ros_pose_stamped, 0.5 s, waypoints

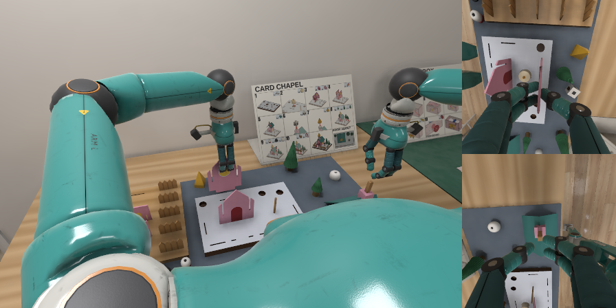R 365 -336 988, 1 0 -100, -100 0 -1, 13, tips 0 -16 146, 12 14 147, -12 15 147. L 499 49 980, -4 0 -100, 100 1 -4, 0, tips 0 9 145, 12 -6 146, -12 -6 146. Base. Camera -69 156 1429, 80 -18 -58, -24 -97 -3
right_pose: {position: {x: 0.3650, y: -0.3363, z: 0.9878}, orientation: {x: -0.706, y: 0.708, z: -0.004, w: 0.003}}
right_gripper: {position: 0.0128}
right_thumb: {thumb_x: 0.0000, thumb_y: -0.0157, thumb_z: 0.1457}
right_index: {index_x: 0.0115, index_y: 0.0140, index_z: 0.1468}
right_middle: {middle_x: -0.0115, middle_y: 0.0145, middle_z: 0.1470}
left_pose: {position: {x: 0.4986, y: 0.0494, z: 0.9799}, orientation: {x: -0.705, y: -0.709, z: 0.014, w: 0.015}}
left_gripper: {position: 0.0000}
left_thumb: {thumb_x: 0.0000, thumb_y: 0.0085, thumb_z: 0.1449}
left_index: {index_x: 0.0115, index_y: -0.0062, index_z: 0.1465}
left_middle: {middle_x: -0.0115, middle_y: -0.0063, middle_z: 0.1462}
base: {forward: 0.0000, left: 0.0000, turn_left: 0.000}

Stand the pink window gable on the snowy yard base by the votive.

right_pose: {position: {x: 0.3652, y: -0.3357, z: 0.9886}, orientation: {x: -0.704, y: 0.710, z: -0.004, w: 0.002}}
right_gripper: {position: 0.0121}
right_thumb: {thumb_x: 0.0000, thumb_y: -0.0149, thumb_z: 0.1457}
right_index: {index_x: 0.0115, index_y: 0.0132, index_z: 0.1459}
right_middle: {middle_x: -0.0115, middle_y: 0.0140, middle_z: 0.1466}
left_pose: {position: {x: 0.4946, y: 0.0392, z: 0.9530}, orientation: {x: -0.705, y: -0.709, z: 0.015, w: 0.013}}
left_thumb: {thumb_x: 0.0000, thumb_y: -0.0057, thumb_z: 0.1379}
left_index: {index_x: 0.0115, index_y: 0.0049, index_z: 0.1413}
left_middle: {middle_x: -0.0115, middle_y: 0.0041, middle_z: 0.1410}
base: {forward: -0.0006, left: -0.0002, turn_left: 0.000}
